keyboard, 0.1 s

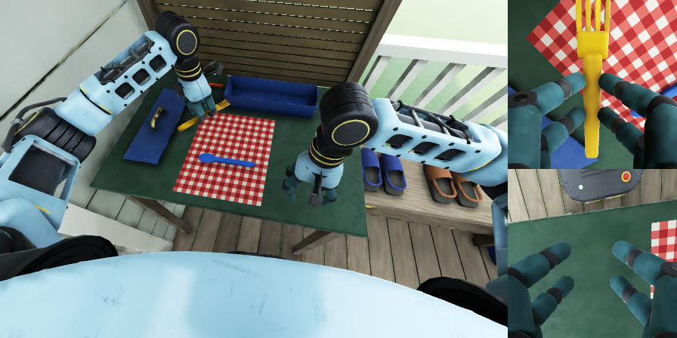R 118 421 166, -4 99 -12, -95 0 30, 36, tips 19 -26 131, 19 26 131, -19 26 131, -19 -26 131. L -155 441 430, 0 100 1, 64 1 -77, 10, tips 19 13 130, 19 -13 131, -19 -13 131, -19 13 131. Base. Head 6 61. Camera 1349, 0 88 48, 100 0 0

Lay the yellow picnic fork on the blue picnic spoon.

R> x1 L> d7 f4 s13 e5 x10
